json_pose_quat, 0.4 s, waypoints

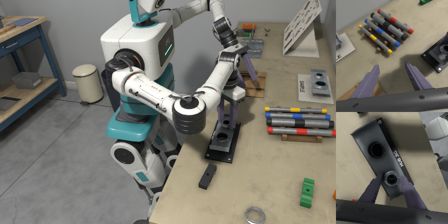R 390 -109 910, 0 0 -100, -76 65 0, 53. L 461 98 977, 48 -35 -80, -58 -81 0, 70. Base. Camera 453 -966 1584, -27 77 -58, 96 26 -10
{"right": {"position": [0.390, -0.109, 0.910], "rotation": [0.001, -0.418, 0.908, 0.002], "gripper": 0.053}, "left": {"position": [0.461, 0.098, 0.977], "rotation": [0.096, 0.905, -0.289, 0.298], "gripper": 0.070}, "base": [0.000, 0.000, 0.000]}

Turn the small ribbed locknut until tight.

{"right": {"rotation": [0.001, -0.463, 0.886, 0.003], "gripper": 0.013}, "left": {"position": [0.461, 0.098, 0.978]}}
